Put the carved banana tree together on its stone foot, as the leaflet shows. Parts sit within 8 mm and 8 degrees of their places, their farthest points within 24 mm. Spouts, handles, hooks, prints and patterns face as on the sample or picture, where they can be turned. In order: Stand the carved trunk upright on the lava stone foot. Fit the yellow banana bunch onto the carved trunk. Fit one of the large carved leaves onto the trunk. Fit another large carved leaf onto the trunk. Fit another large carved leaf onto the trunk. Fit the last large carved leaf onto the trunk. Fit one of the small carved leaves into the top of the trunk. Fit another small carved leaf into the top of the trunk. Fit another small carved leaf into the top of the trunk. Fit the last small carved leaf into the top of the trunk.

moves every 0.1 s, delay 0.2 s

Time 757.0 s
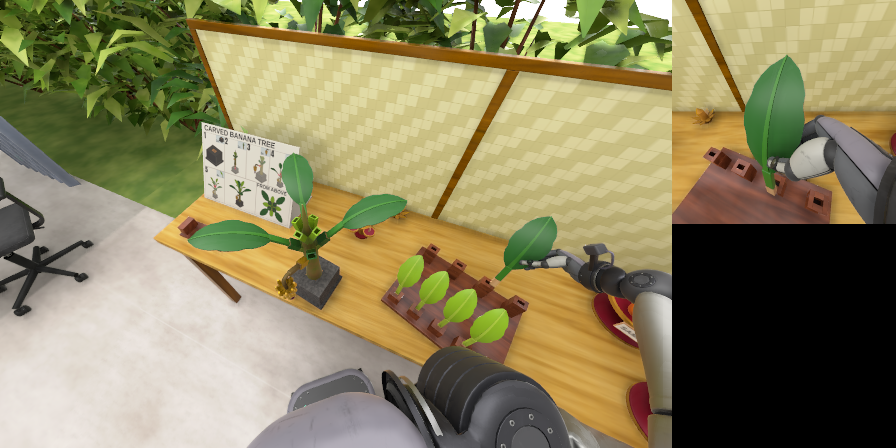C552 R619627318434568532564529571003t513530605i518546606m503546605r490541602e596593222

R485467512501487498500t499503499
R479466516501481496500
R474467519502478496500
R472470521503476495500e508494527
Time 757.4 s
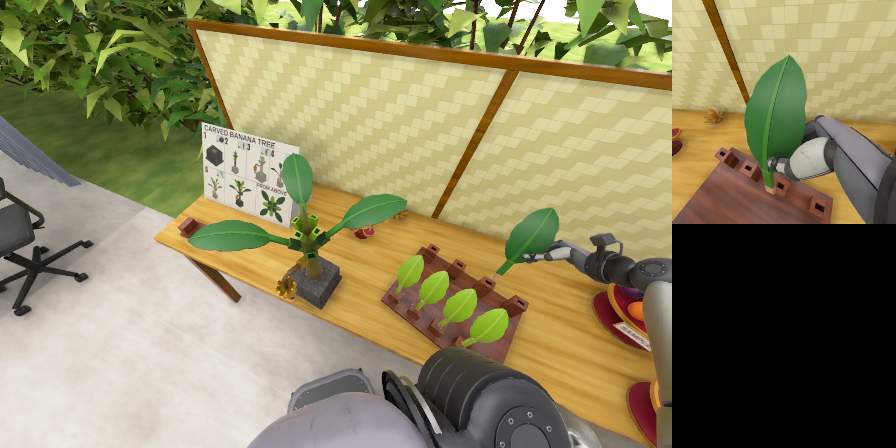C552 R617620320432568526558529577003t513530604i518547605m503546605r490543602e597591223

R470474521504475495500
R470476520505474495500
R469478519506474495500
R469479519507475495500t500502500
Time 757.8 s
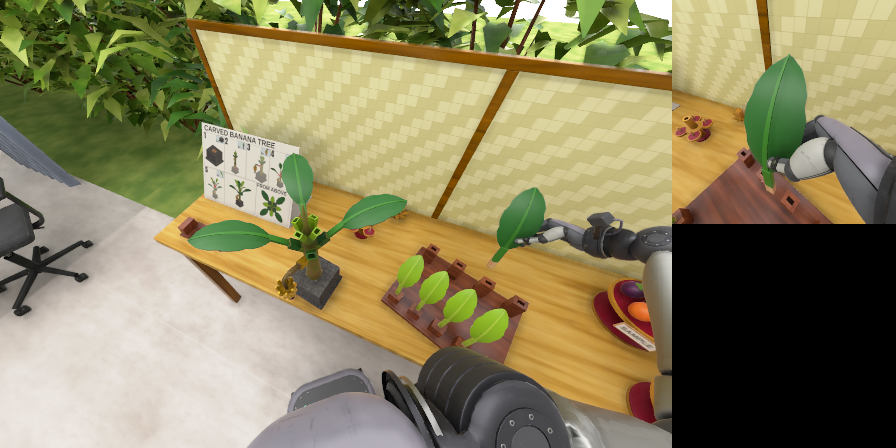C552 R608611326431571510537523590003t513530604i518546605m503546605r490543602e600589231

R468480518507475494500
R468480518508476494500
R468480517508476493500
R468479516509476493500
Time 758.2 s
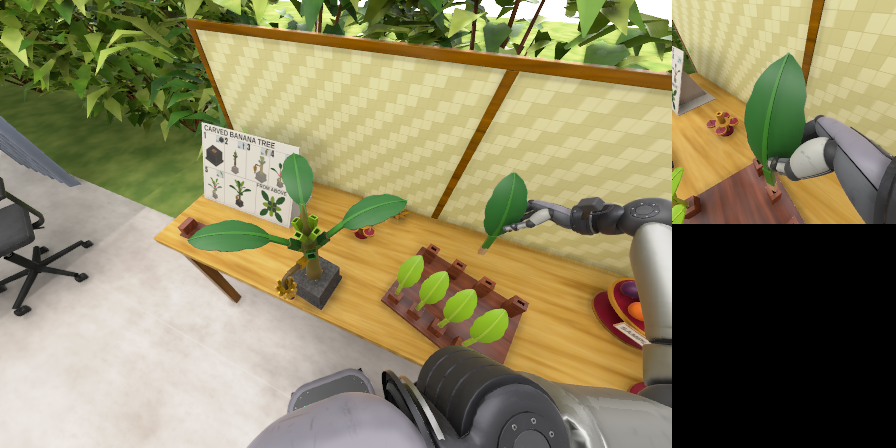C552 R598604332435576495508514599004t513530605i518546605m503546605r490543602e602586242

R467479515509476493500
R466478513509476492500
R466478512509477492500
R466477510509477491500
